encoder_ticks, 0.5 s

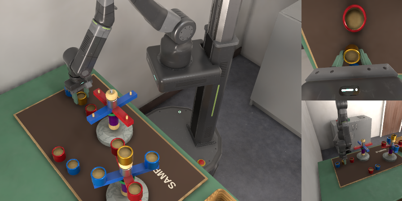R joints -18 52 96 0 32 -102, 518 81 35, 0 0 -100, 87 50 0, 47. Torso joints 489. Base. Camera 516 1183 1147, -19 -66 -73, -97 26 2
1843,2645,3135,2046,2411,890,47,489,0,0,2048

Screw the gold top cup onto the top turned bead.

1825,2526,3136,2046,2529,882,37,489,0,0,2048
